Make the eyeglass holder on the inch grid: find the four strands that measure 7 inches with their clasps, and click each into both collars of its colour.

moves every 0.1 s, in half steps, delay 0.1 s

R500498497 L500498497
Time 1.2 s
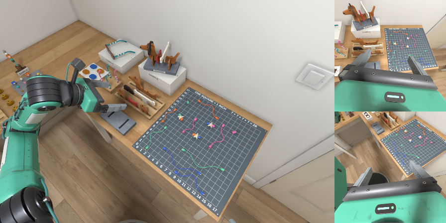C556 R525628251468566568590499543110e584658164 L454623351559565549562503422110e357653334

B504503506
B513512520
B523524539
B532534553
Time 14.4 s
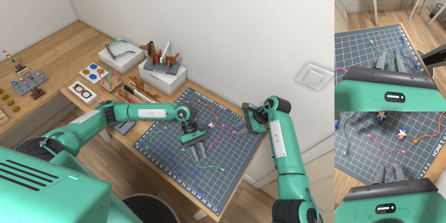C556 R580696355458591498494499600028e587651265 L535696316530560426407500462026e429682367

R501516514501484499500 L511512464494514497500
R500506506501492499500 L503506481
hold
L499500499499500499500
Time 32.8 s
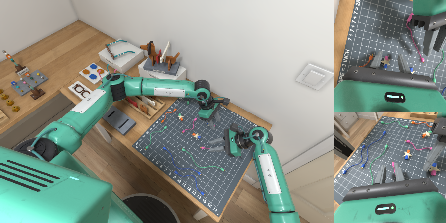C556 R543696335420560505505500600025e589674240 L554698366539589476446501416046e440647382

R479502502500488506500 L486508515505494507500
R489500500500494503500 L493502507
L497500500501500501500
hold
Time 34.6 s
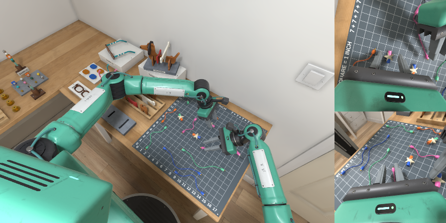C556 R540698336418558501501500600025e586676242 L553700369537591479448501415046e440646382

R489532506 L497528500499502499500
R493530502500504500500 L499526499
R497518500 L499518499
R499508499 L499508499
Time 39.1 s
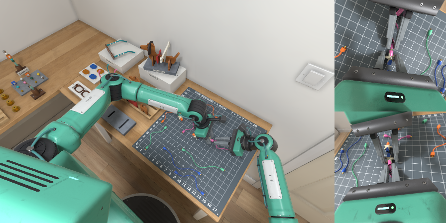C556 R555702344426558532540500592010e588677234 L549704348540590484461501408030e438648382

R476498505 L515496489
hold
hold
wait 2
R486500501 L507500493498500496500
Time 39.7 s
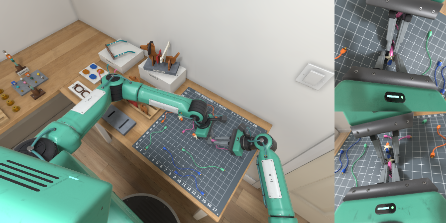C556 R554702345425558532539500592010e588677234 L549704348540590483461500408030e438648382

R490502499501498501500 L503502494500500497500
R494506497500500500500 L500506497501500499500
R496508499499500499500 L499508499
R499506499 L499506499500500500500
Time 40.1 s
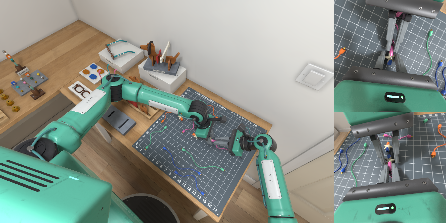C556 R554703344425558532539500592010e588677234 L549705347540590484461501408030e438649382

R499504499 L497504500
hold
hold
hold
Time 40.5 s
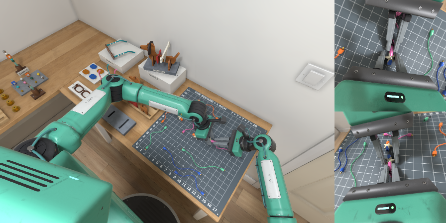C556 R554704344425558532539500592010e588677234 L549706347540590483461500408030e438649382

R500496497500500500514 L497496500500500500513
R501492496 L494490500
R504482496 L491476498
R508472494500500497500 L487464491500500497500
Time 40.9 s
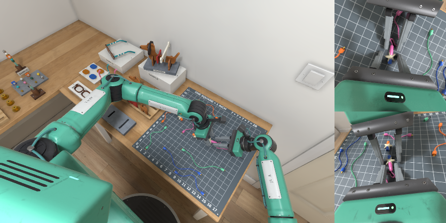C556 R555703344425558532539500592024e588677234 L548704347540590483461500408043e437648382

R515464481498500493500 L483456468497504492500
R521462465497500489500 L478456442494510486500
R529466448492500482500 L475460415491514481500
R533472441489500476522 L474466398488516478483
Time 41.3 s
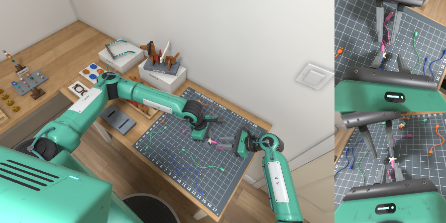C556 R558697339429563531539500592024e591673231 L545696339545587479457501410043e434647383

R521480451489500474500 L473478388486518477500e480530495
R500488473489500471500 L472488385485518475500e484536491
R472500510489498471500 L472498385483518477500
R452512540487498472500 L471506387482518478500
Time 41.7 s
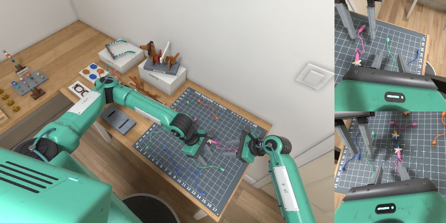C556 R562693331443578525540499592046e597666225 L540692316556575465446501416043e430653382

R442520561487500472500 L473516391482518478500
R443522565489500474500 L474524398482518478500
R453518554491500478500 L478524415486514482500
R466512537494500483500 L483520436490510488500e495538482
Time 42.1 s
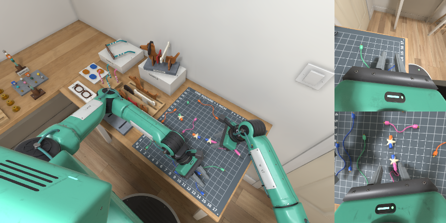C556 R551698343458589518539500592046e594664242 L535697295561561449436500423026e428666377

R482506519498500490500 L491512462493506493500
R492502506 L496504483
hold
hold
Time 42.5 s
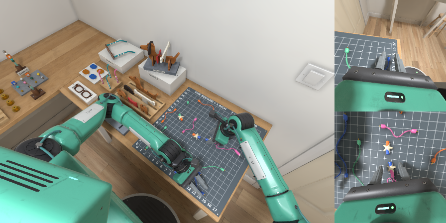C556 R547699347464592516539499592046e591663250 L534699288561557445433500426026e427672374

hold
R499504499 L499504499501498499500
R499510499499498499500 L500508497501494499500
R497520500499496499500 L503518494501492499500
R499526501500494500500 L504526493501490499500
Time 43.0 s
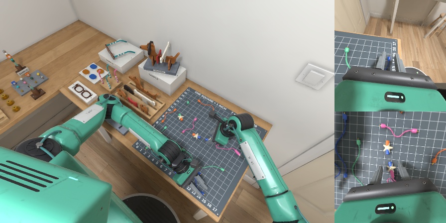C556 R547700347464592516539499592046e591663250 L534700288562557446435500424026e426673374

R500528500 L501528496
R499520499 L500522497500496500500
R499510499
hold
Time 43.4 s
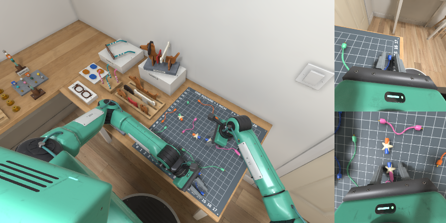C556 R547706347464592514536500593046e590665250 L534705287565557450438501421026e425679370

hold
R499498499500500500460 L499500499500500500474
R499498499500500500460
R499498499501500499464
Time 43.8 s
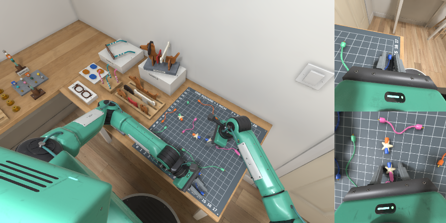C556 R547706347464592514536500593036e590665250 L534705287565557450439501421014e425679370

hold
R499498499500500500500
hold
R499498499
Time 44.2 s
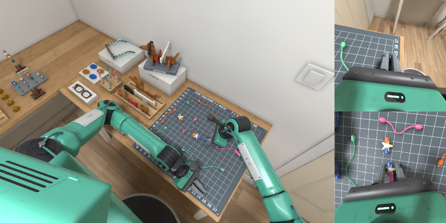C556 R547706347464592515536499593030e590665250 L534706287565556450439501421010e425679370

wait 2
L499496499
R499494499 L497492500
R498486496 L497480506
R498478493 L496472516500498500500
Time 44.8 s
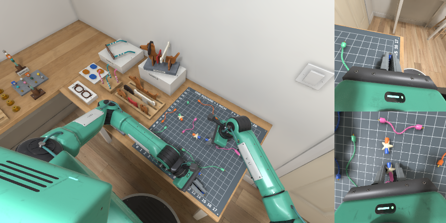C556 R547706347464592515536499593030e590665250 L534705287565557450439501421010e425679370

R492476482 L493474543500494500500
R486480468500502500500 L490482573501488499500e457464529
R478490453500504500500 L487492597501484499500
R476498443500506500500 L486500610500484500500
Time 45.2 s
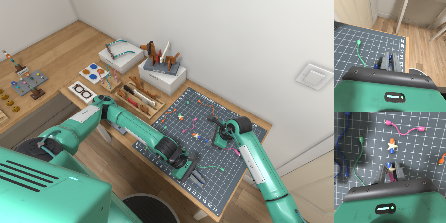C556 R546702343464592515537499593030e591664247 L533700298568557454443501418010e420674374

R475504442 L487502615499482499500
R478506453499504499500 L487502615500482500500
R483508471 L488504608500482500500e447462516
R488506486 L491504598500484500500
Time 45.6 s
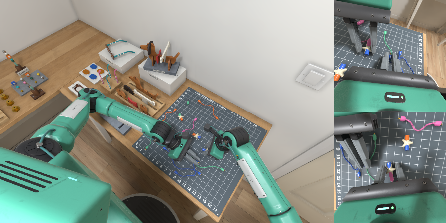C556 R541703332465592516540499592030e594666238 L530701325574556464455501411010e403665380

R496504496 L500508568500488500500
R499500499 L509508538
L509506514501496499500
L506502503
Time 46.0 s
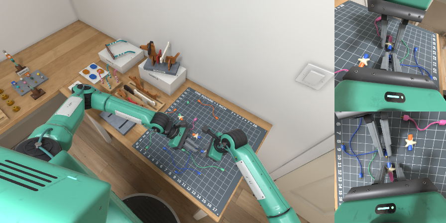C556 R540704332465592516540499592030e594666238 L531703335576556467460501408010e401662380

hold
hold
hold
hold
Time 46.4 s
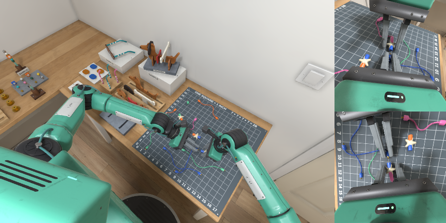C556 R540704332465592516540499592030e594666238 L531703335577556468461501408010e401663380

hold
L500498497
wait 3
L501498496
L505498494
L508498494500498500500
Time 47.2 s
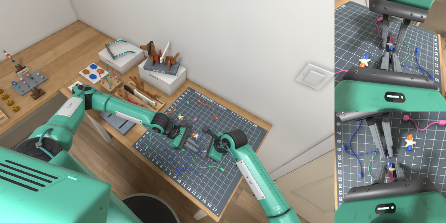C556 R540704332465592516540499592030e594666238 L531703335577556468461501408010e401663380

L508496494
L508496494
L507498495
L505498494
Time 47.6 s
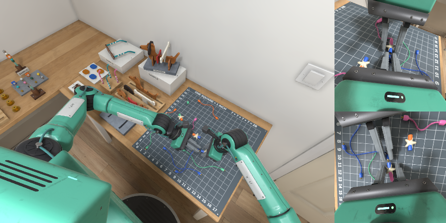C556 R540704332465592516540499592030e594666238 L533703334577556469462501408010e403664380

R497498500501500501500 L505498494
R493498502 L510498493499500499500
R487498505502500504500 L511498491
R482498505 L515496489498500496500
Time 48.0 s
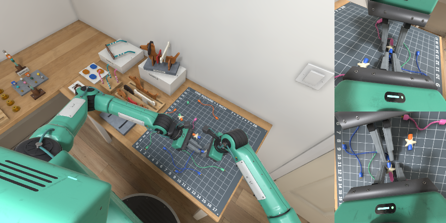C556 R540704332465593516540499592030e594666238 L534703334577556469462501407010e404665379

R478496507503500506500 L516496488
L515496487
L514496488
hold
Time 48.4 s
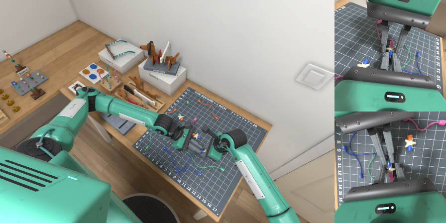C556 R540704332465592516541500591030e593666238 L535703334577556470463501407010e405665379

hold
hold
hold
R487500502 L507498490
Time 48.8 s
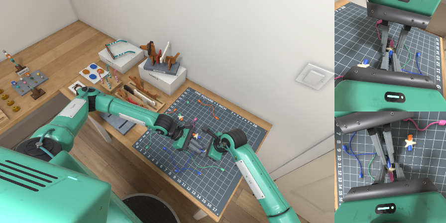C556 R540704332465592516541500591030e593666238 L535703334577556470463501407010e405665379

R493502499501498501500 L502502491499502499500
R497506497 L501504493500502500500
R499506499 L500506497
R501506499 L498504496500500500500
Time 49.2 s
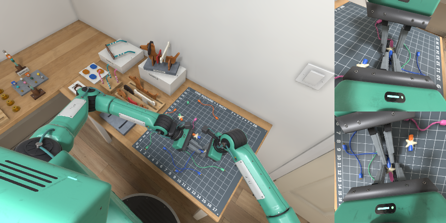C556 R540705332465592516540500592030e593666238 L535703334577556469462501408010e405665379

L497502497
R501500499
hold
hold
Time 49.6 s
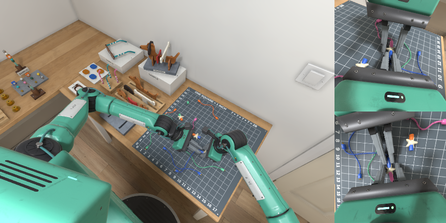C556 R540706332464592516539500592030e593667238 L535704334577556469462501407010e405666379

R501496499500502497513 L496496499500500500514
R503492497 L496492499
R503478494500500500500 L493478502501500501500
R500466492502502504500 L490462505502502504500
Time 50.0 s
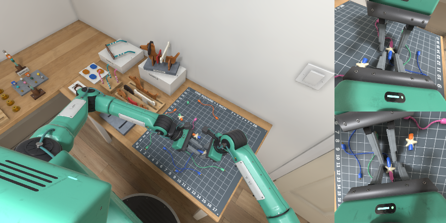C556 R540704331465592516540499592043e594666237 L534703334577556469462501407024e404665379

R484458479506504511500 L492446512506504511500e512448525
R462458468508508518500 L494440521509506519500
R440464456512512525500 L499438531511510526500
R426476448515514530483 L500448541514512532522
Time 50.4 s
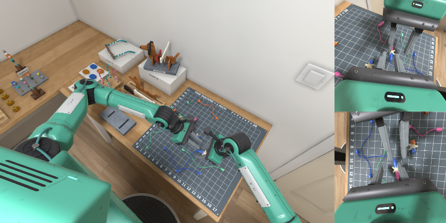C556 R535697327458588521544499590043e595666233 L533693337570565470459501409024e406657383

R417488446517514535500 L501476550517512535500
R417496446519514536500 L501506552518512533500
R420508448518514533500 L501536547518512533500
R424514449518514530500 L500552535518512530500
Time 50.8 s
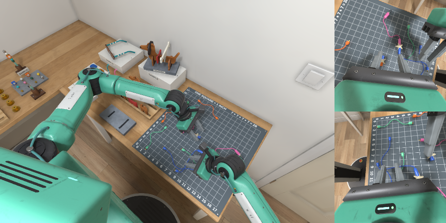C556 R519695316442572537553500585026e593674218 L533690348550582473451501413046e415644387

R439516460517510523500 L500550524515508525500
R456514471512508516500 L499536516512506516500
R477508484507504510500 L498520509506502508500
R490504493
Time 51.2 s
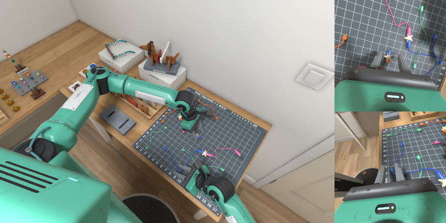C556 R508698309435558548559500581026e588681203 L533699353535591479446501416046e424642386

R497500500
L500498500500500500500
hold
hold
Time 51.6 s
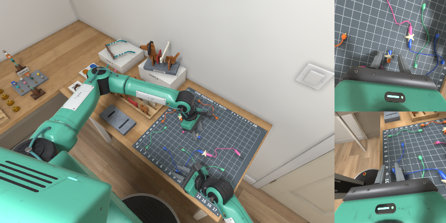C556 R507699308434557549559500581026e587682201 L534700353534592479446500416046e425643386

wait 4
R499500499500496500500
R499502501500492500500
R500508506499480499500 L499502499
R499514507499470499500 L499508499
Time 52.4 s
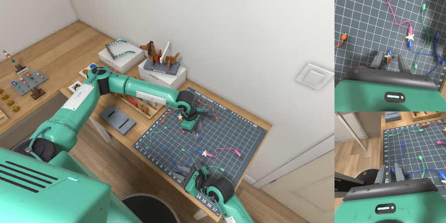C556 R507699309433557547557500582026e587682202 L534700353534592479446501416046e425643386

R499520507500470500500 L497518500
R500522506500476500500 L497526500
R500520503 L496526499
R500516500501496499500 L497520497
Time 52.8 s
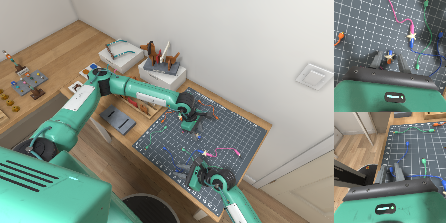C556 R507703310425558532540500592026e587682209 L533703353534592479446500416046e425644386

R497512497 L499510499
hold
hold
R499502499499500499474 L499498499501500499460
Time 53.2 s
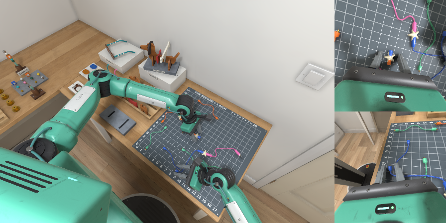C556 R508705311425558532538499592026e587683209 L533706353534592479446500416046e425646386

L499498499501500499460
L499498499500500500462
hold
hold
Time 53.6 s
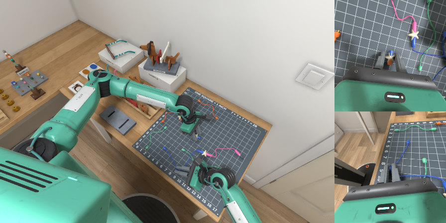C556 R508705311425558532538499592010e587683209 L533706353534592479446501416030e425646386

hold
R497500497 L499496499
R497494497 L499494499
R501480499 L499486499
R507460504500504500500 L499478499500502500500
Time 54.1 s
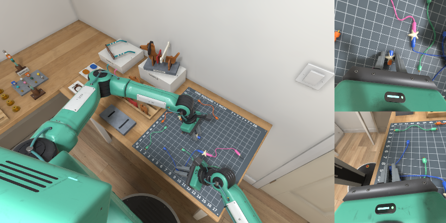C556 R508705311425558531538499592010e587683209 L533706353534592479446501416030e425646386

R523438519500512500500 L501476499500506500500
R540424531500518500500 L504482498500512500500
R556424543500524500500 L508490497500518500500
R566434550500526500500 L511496497500522500500
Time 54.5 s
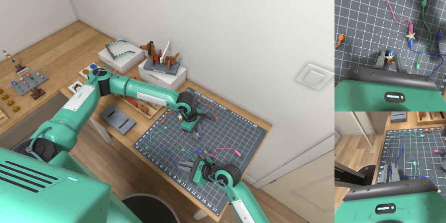C556 R512693314428558537545499589010e590679211 L534702353533592478443501418030e426644386

R575456558500528500500 L511500497500524500500e525496496
R582478562500530500500 L511500497500526500500
R583508563501530501500 L510500498501524499500
R578536560500528500500 L511502497501522499500
